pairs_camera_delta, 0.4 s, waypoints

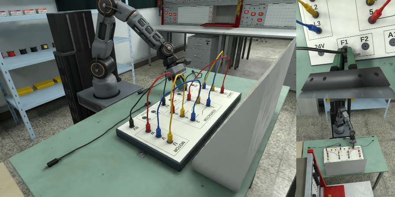R 170 -64 919, 46 89 6, -64 38 -66, 12. Base. Camera 431, -5 -89 -46

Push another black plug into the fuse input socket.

position x=+0 y=-3 z=-2 rotation rx=+1.2 ry=-0.6 rz=+1.3 grip=-12 | base forward=+0 left=+0 turn_left=+0.0
